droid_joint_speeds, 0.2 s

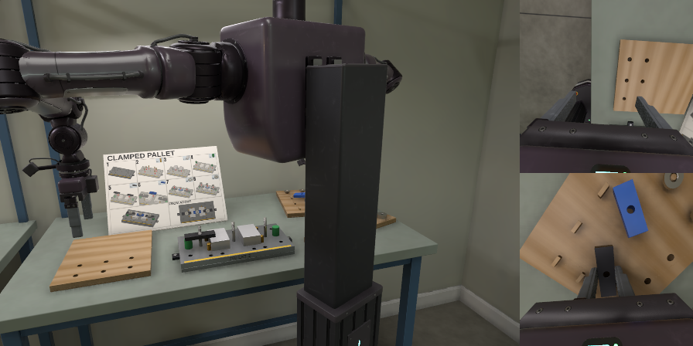R joints 82 78 -126 99 -41 -12 -87, 372 -445 38, 12 -5 -99, 23 -97 8, 28. L joints 99 90 -111 117 -79 -6 2, 346 409 195, 0 0 -100, 91 -40 0, 102. Torso joints 888. Base. Camera -537 547 525, 76 -59 -27, -62 -79 -2

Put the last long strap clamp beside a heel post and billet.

[0.07, 0.08, 0.03, 0.08, -0.10, -0.01, -0.07, 1.00, 0.00, 0.00, 0.00, 0.00, 0.00, 0.00, 0.00, 0.08, 0.001, 0.000, 0.000, 0.00]
